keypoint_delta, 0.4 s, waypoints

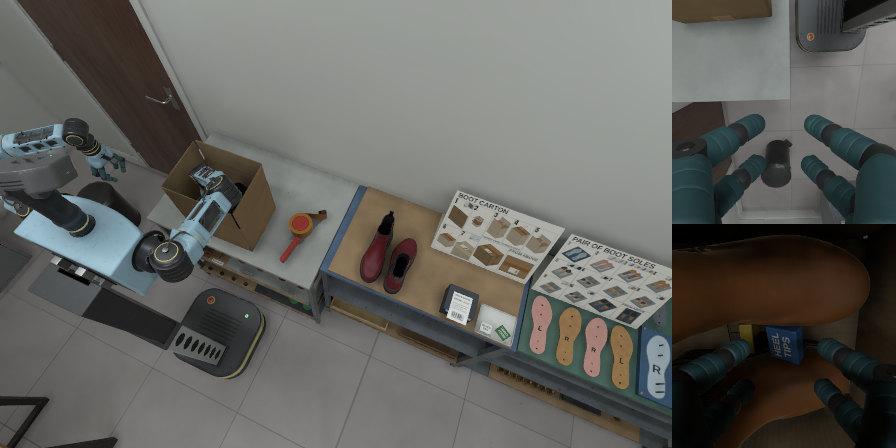R -532 1358 790, 1 100 0, -91 1 41, 50, tips 18 -33 131, 19 33 131, -19 33 131, -19 -33 131. L -834 1090 766, 0 100 0, -43 0 -90, 29, tips 18 23 131, 19 -22 131, -19 -23 131, -19 22 131. Base. Camera 1482, 0 89 45, 100 0 0

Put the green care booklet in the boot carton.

R499325500505500498496501502t500500500i500501500m500501500r500500500 L500500500t500500500i500500500m500500500r500500500 B500500500
